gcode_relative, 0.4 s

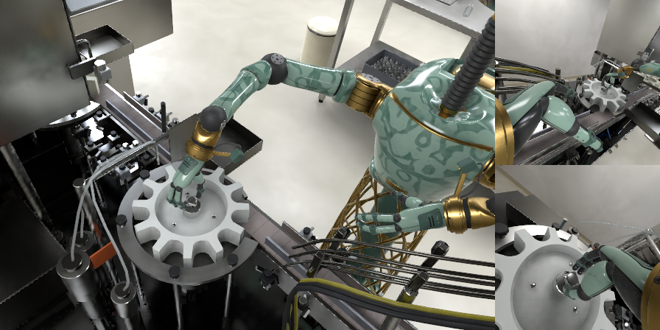R 517 -320 1023, -6 13 -99, 99 -12 -8, 31, tips 13 18 104, 18 62 105, 3 63 105. L 338 18 1172, -19 -79 -59, -98 18 8, 81, tips 13 10 103, 18 -89 104, 3 -89 105. Camera 859 96 1757, -53 -41 -75, -69 72 9

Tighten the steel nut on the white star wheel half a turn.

T1 G91 G1 X-0.1 Y0.2 Z-2.6 A0.0 B0.0 C0.0 S5.0
T1 M100 (thumb) 0.1 5.8 -1.7
T1 M100 (index) 0.1 -4.6 -1.8
T1 M100 (middle) 0.0 -0.8 -1.0
T2 G91 G1 X-0.7 Y0.2 Z0.1
